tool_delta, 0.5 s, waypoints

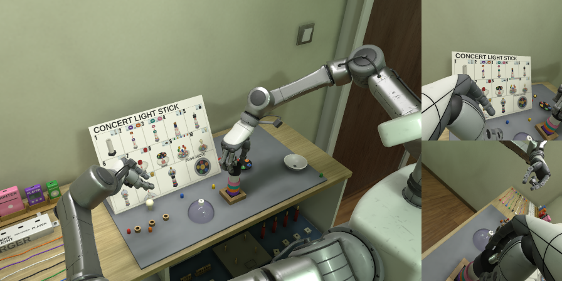R 104 836 1006, 0 100 -1, -76 -1 -65, 36, tips 14 24 134, 26 76 135, 7 77 135, -11 47 60. L -157 740 815, 62 71 33, 46 0 -89, 13, tips 15 -30 134, 16 -71 135, 7 -47 80, -11 -43 71. Base. Camera 986, 2 59 81, 100 -3 0

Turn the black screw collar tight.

R500500500500500496503t500499500i500502500m500502500r500499500 L500500500500500500499t500500500i500501500m500500500r500500500 B500500500
